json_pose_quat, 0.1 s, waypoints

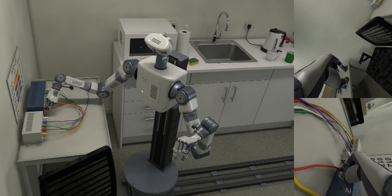R 517 -572 55, 42 -29 -86, 56 83 0, 0, tips 17 37 124, 18 53 126, 6 44 66, -10 40 58, -21 39 53. L 397 452 277, 58 22 -78, -73 56 -39, 15, tips 15 -26 124, 15 -69 125, 6 -44 74, -10 -41 66, -22 -39 59. Base. Camera 1280 930 1303, -63 -52 -57, -68 73 8
{"right": {"position": [0.517, -0.572, 0.055], "rotation": [0.254, 0.283, 0.922, -0.078], "gripper": 0.000, "thumb": [0.017, 0.037, 0.124], "index": [0.018, 0.053, 0.126], "middle": [0.006, 0.044, 0.066], "ring": [-0.010, 0.040, 0.058], "little": [-0.021, 0.039, 0.053]}, "left": {"position": [0.397, 0.452, 0.277], "rotation": [0.324, -0.465, 0.822, -0.052], "gripper": 0.015, "thumb": [0.015, -0.026, 0.124], "index": [0.015, -0.069, 0.125], "middle": [0.006, -0.044, 0.074], "ring": [-0.010, -0.041, 0.066], "little": [-0.022, -0.039, 0.059]}, "base": [0.000, 0.000, 0.000]}

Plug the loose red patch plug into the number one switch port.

{"right": {"position": [0.528, -0.581, 0.055], "rotation": [0.258, 0.284, 0.920, -0.080], "thumb": [0.018, 0.061, 0.114], "index": [0.020, 0.030, 0.115], "middle": [0.006, 0.044, 0.065], "ring": [-0.010, 0.041, 0.057], "little": [-0.021, 0.040, 0.052]}, "left": {"position": [0.399, 0.451, 0.277], "rotation": [0.322, -0.465, 0.823, -0.051], "gripper": 0.016, "little": [-0.021, -0.039, 0.059]}}
